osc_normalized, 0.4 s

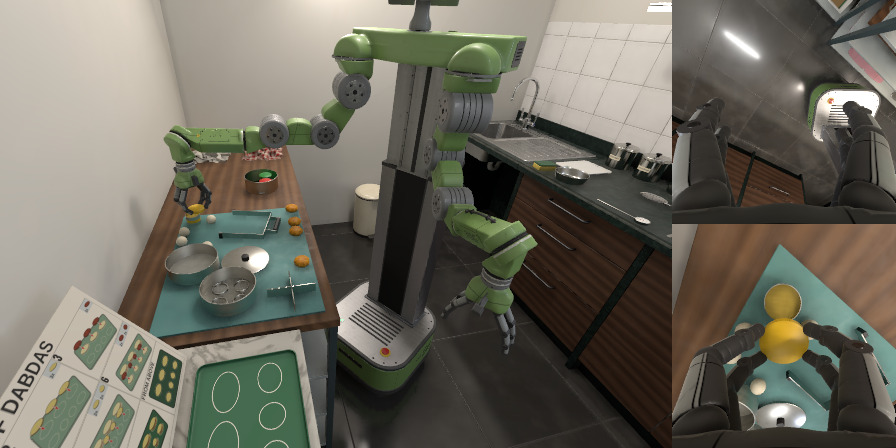R 544 -533 97, 0 0 -100, -100 -6 0, 42, tips 19 -28 146, 18 29 147, -18 30 147, -18 -29 146. L 343 453 83, 0 0 -100, 0 -100 0, 126, tips 18 74 147, 18 -74 147, -18 -74 147, -18 74 147. Base. Camera 975 544 708, -63 -56 -54, -68 74 3

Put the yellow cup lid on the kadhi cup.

[0.011, -0.141, -0.046, -0.109, 0.003, 0.001, 0.57, 0.000, 0.000, 0.000, 0.000, 0.000, 0.000, 0.000, 0.000, 0.000, 0.000, 0.000, 0.000, 0.000, 0.000, 0.000, 0.000, 0.000, 0.000, -1.00, 0.000, 0.000, 0.000, 0.000, 0.000, 0.000, 0.000, 0.000, 0.000, 0.000, 0.000, 0.000, 0.000, 0.000, 0.000]
